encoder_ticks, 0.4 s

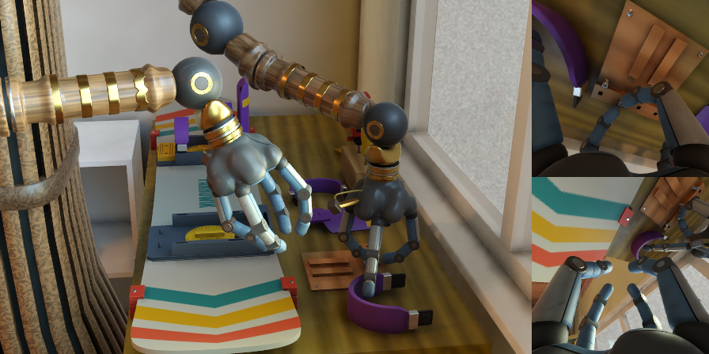R joints -27 -43 17 133 -3 -67 31, 375 -319 187, 46 -12 -88, 86 -21 47, 47, tips 0 -33 179, 33 0 179, 0 33 179, -34 0 179. L joints -29 27 -16 51 7 -77 23, 584 -146 29, 0 0 -100, -94 33 0, 12, tips 0 15 163, 146 0 157, 0 -16 163, -146 0 157. Torso joints 576. Base. Camera 264 -1424 743, 7 92 -38, 100 -8 -1
1746,1562,2246,3559,2019,1287,2396,47,0,-33,179,33,0,179,0,33,179,-34,0,179,1717,2359,1863,2626,2132,1170,2305,12,0,15,163,146,0,157,0,-16,163,-146,0,157,576,0,0,2048

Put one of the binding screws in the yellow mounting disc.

1746,1562,2246,3559,2019,1288,2396,47,0,-33,179,33,0,179,0,33,179,-34,0,179,1718,2358,1863,2629,2132,1168,2305,0,0,8,163,146,0,158,0,-8,163,-147,0,157,576,0,0,2048
